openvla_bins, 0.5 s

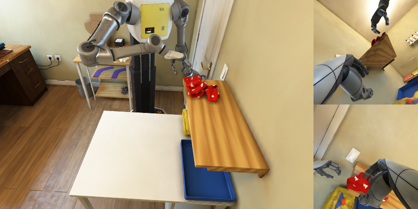R 150 -199 989, 31 76 57, 93 -12 -34, 47, tips 13 19 133, 26 82 136, 6 81 136, -11 81 131. L 330 -109 1197, 17 90 -41, -11 43 90, 42, tips 14 -22 134, 25 -80 135, 7 -80 136, -11 -81 131. Base. Camera 1697, 4 -75 -65

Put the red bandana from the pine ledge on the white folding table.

124 147 141 121 152 90 112 128 129 129 127 127 128 129 128 128 128 128 128 128 128 128 128 128 128 104 128 128 128 128 128 128 128 128 128 128 128 128 128 128 128
